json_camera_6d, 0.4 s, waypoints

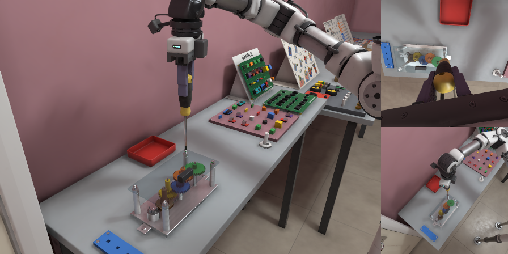R -11 -91 682, -1 89 46, 32 -43 84, 31. Base. Camera 1275, 1 -90 -44
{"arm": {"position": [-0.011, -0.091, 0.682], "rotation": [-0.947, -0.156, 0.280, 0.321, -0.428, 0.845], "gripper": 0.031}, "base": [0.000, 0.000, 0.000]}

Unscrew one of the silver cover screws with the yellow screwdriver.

{"arm": {"position": [-0.011, -0.094, 0.682], "rotation": [-0.904, 0.183, -0.387, -0.427, -0.401, 0.810], "gripper": 0.022}, "base": [0.000, 0.000, 0.000]}
